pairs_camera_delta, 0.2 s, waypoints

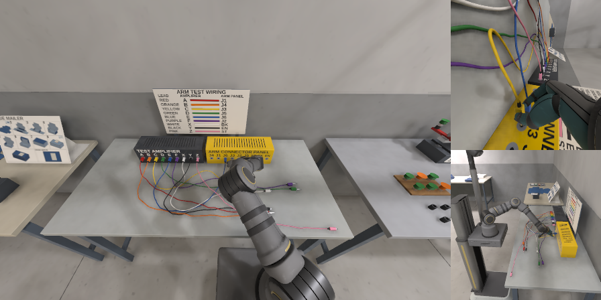R 41 82 922, 1 5 100, -100 -1 1, 3, tips 13 27 104, 13 49 105, 5 37 54. Base. Camera 760, 0 -71 -70

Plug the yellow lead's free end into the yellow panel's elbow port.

position x=-1 y=-5 z=+5 rotation rx=-0.4 ry=+0.1 rz=+0.1 grip=-3 thumb thumb_x=+1 thumb_y=+10 thumb_z=-3 index index_x=+2 index_y=-9 index_z=-3 middle middle_x=+0 middle_y=+0 middle_z=+1
